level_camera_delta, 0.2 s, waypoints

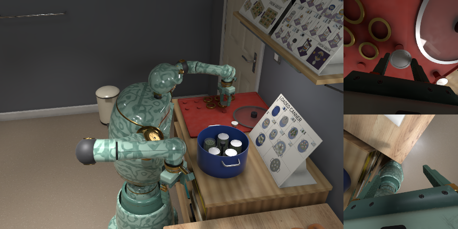R -3 905 853, 0 100 0, -57 0 -82, 110. L 323 1016 1704, 0 100 0, 54 0 -84, 55. Base. Camera 1100, -1 54 84, 100 1 0

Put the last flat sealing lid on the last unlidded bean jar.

R500500500 L487468458501502501496 B500500500
